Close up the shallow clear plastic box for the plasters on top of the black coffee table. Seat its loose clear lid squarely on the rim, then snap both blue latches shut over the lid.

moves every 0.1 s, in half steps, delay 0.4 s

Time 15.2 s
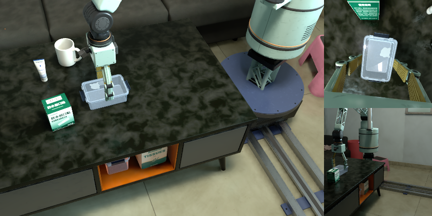C549 R453759504500600500465500594123e513577533

R515500505499516498500
R510500503501508497500
R504500500501504497500
hold
hold
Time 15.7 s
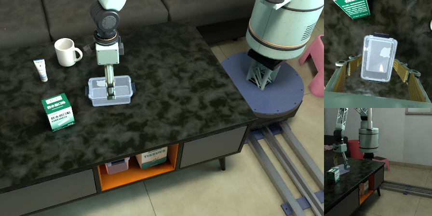C549 R459759506499600500487500599123e514574534

R498502501500500500513
hold
hold
R500500500500500500500
hold
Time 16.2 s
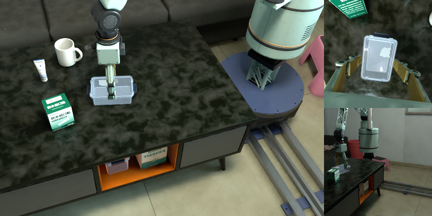C549 R460759506500600500490500600123e515574533

R502486499
R503470501500500500495
R507462502496508500500
R512470502489518500488
R516480502482526498500
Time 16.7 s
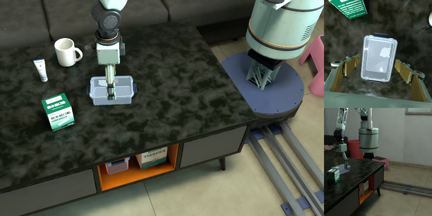C549 R460759506500600500490500600136e515573534

R520484503480530497494
R520486503480530497500
R520488503480528499500
R519490503482526498493
R515490505484524498500
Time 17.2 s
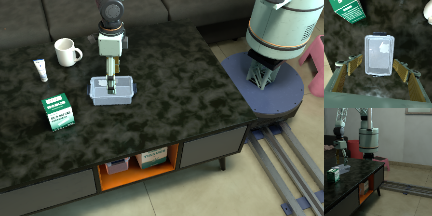C549 R463752506499599490507510599117e516564539

R512492504484522498500
R515494500484520498494
R515494500486520497500
R513494501487520499500
R514496503487520499493
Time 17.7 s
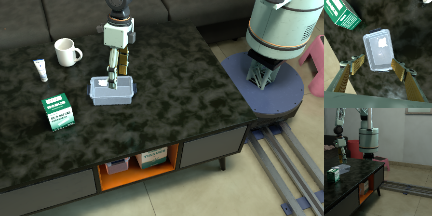C549 R468749507495597477527523593110e517560545

R514496503485520500500
R513496501485522500500
R516498502484522498494
R518498502484524498500
R519500503482528498493
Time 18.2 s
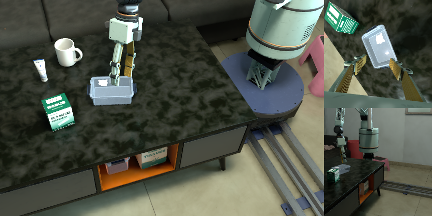C549 R472748507490593466545535582096e516557550

R520500503480530499500
R521502505478532500494
R520504503478532500500
R520506503478532500494
R521508505478532498500
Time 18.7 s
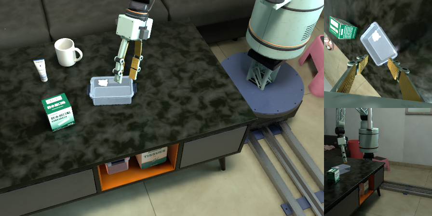C549 R476747508481588456563545563083e514557553

R523508504478532498494
R522506502478530500500
R520506503481528501495
R517506504483526500500
R513506501485520500500
